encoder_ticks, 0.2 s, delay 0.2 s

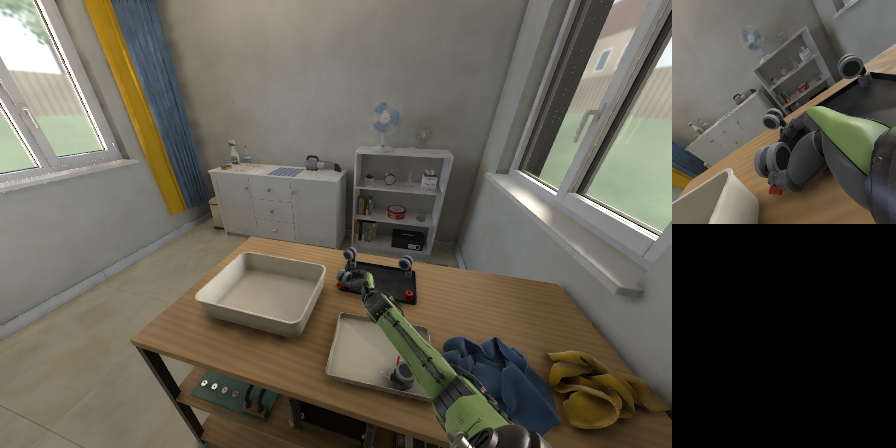R joints 12 36 74 -20 115, 645 -473 829, 89 29 -35, 30 -95 -3, 42, tips 17 18 124, 24 75 125, 6 74 125, -10 43 55. Torso joints 635. Base. Head -35 28. Camera 126 -53 1419, 72 -51 -47, -57 -82 0
2189,2454,2890,1820,3358,42,17,18,124,24,75,125,6,74,125,-10,43,55,635,0,0,2048,1651,2365

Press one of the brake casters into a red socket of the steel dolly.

2188,2455,2891,1819,3358,44,17,16,124,24,78,125,5,76,125,-10,42,56,635,0,0,2048,1651,2365
